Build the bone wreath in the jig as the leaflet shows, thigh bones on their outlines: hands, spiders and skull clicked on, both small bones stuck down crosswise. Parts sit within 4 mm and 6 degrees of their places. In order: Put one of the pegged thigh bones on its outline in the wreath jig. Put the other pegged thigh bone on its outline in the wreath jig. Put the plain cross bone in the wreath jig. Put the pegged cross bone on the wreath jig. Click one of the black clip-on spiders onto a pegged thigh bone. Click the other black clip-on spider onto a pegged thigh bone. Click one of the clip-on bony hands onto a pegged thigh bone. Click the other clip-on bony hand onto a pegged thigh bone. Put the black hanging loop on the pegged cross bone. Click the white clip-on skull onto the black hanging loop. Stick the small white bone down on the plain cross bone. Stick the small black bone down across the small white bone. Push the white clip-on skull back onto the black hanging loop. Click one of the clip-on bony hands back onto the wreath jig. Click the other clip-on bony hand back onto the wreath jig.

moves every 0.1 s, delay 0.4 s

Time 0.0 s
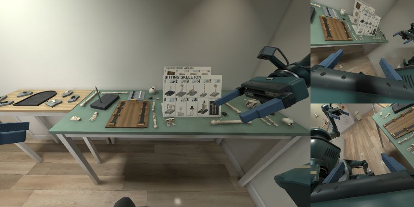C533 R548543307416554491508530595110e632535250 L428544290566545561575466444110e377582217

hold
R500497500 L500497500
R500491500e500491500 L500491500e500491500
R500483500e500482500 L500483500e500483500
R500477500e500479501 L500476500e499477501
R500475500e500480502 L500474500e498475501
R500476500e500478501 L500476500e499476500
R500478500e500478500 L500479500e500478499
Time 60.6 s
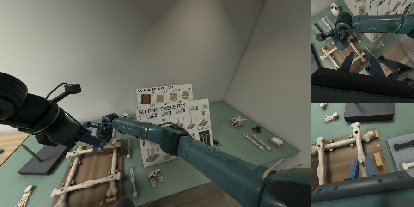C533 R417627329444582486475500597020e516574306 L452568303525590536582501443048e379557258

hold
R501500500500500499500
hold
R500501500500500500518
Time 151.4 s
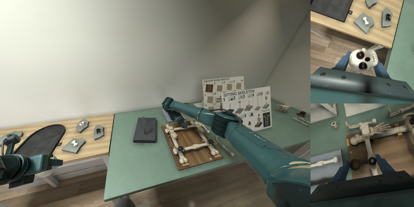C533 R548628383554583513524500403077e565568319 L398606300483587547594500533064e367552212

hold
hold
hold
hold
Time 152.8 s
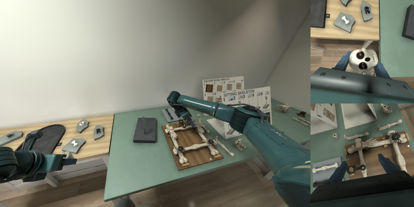C533 R555614373554583514525500403092e580561318 L412606305499587550600501501064e367556217

R531499456e537494469 L528500508500519500500
R532498456e535490467 L527500508500519500500
R532498456 L527500508500519500500
R531498457 L527500508500519499500
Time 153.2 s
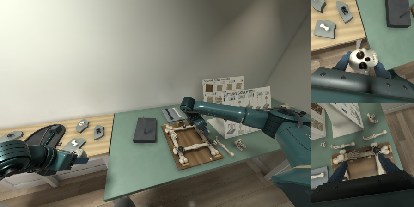C533 R569613354554583514525500403092e600558308 L424606308513587548596500473064e368560223

R531498457 L527500507500519499500
R530498457 L527500507500519500500
R528498461 L527500507500519500500
R524498467500500499500 L526500506500519500500
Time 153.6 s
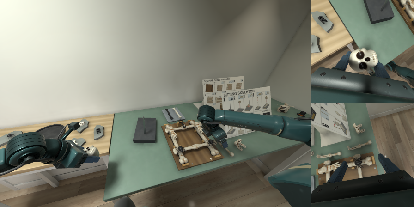C533 R582612335554583514525500403092e615554294 L436606312526587542584501446064e371564232

R517499476 L526500507500518500500
R511499485 L526500507500518500500
R506500493 L526500507500519500500
L526500507500519500500
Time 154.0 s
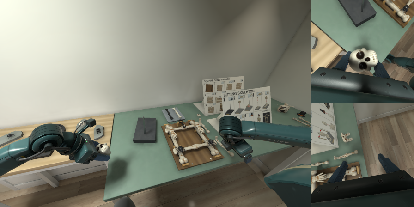C533 R595611318554583513524500403092e627547276 L447606315538587533566500425064e374568242

L526500506500519500500
L526500506500519499500
L526500506500519499500
L525500506500519500500
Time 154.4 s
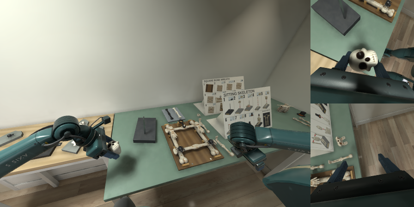C533 R599610312555583513524500403092e630542267 L458606318545587521542500409064e380571253

L524500506500518500500
L524500506501518500500
L521499505501516500500
L517500504500512500500
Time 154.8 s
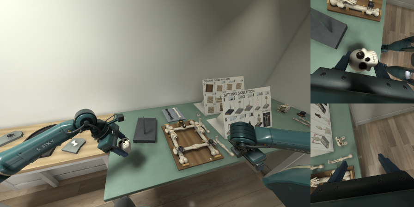C533 R599610312555583513524499403092e630542267 L470606321550586508514500401064e388572263

L511500503500508500500
L505500501500505500500
L502500500
L502500501500501500500
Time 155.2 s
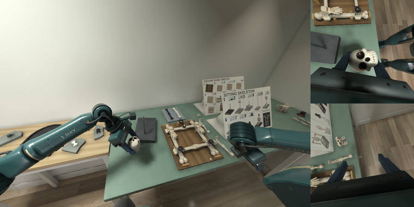C533 R599610312555583513524499403092e630543267 L479606323550586495489501401064e398572273

L501500501
hold
hold
hold
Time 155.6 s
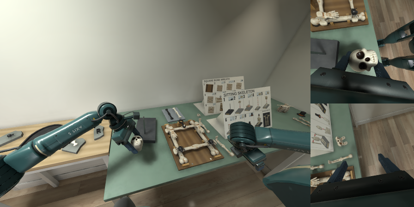C533 R599610312555583513524499403092e630543267 L482606324550586492483501401064e401571276

B501497500
B503492500
B505488500
B507484500
B508481500
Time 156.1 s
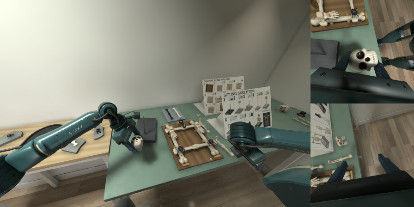C533 R599610312555583513524499403092e630543267 L482606324550586492482501402064e402571276

B509478499
B510474499
B512471500
B513469500
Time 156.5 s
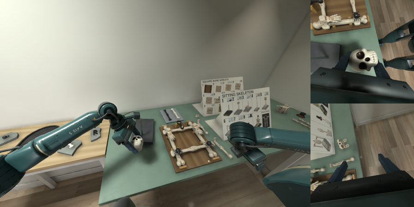C533 R599610312555583513524500403092e629543266 L482606324550586492483501402064e401571276

B514467499
B514465499
B515463500
B516462500
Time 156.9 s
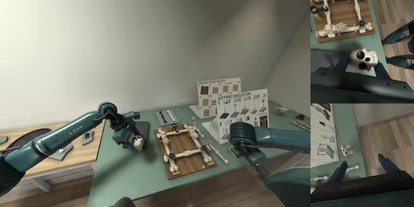C533 R599610312555583513524500403092e628543266 L482606324550586492483501402064e400571275

B516462499
B516462499
B516462499
B515462500
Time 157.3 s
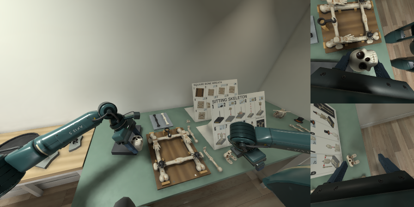C533 R599610312555583513524500403092e628543266 L482606324550586492482501402064e400571275

B515463500
B515464500
B514466499
B513468499
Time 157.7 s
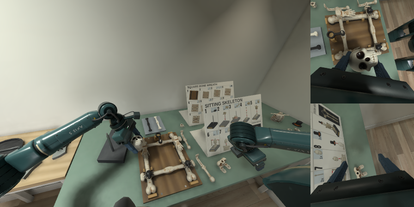C533 R599610312555583513524499403092e628542266 L482606324550586492482501402064e400571275

B512471499
B511474500
B509477500
B508480500
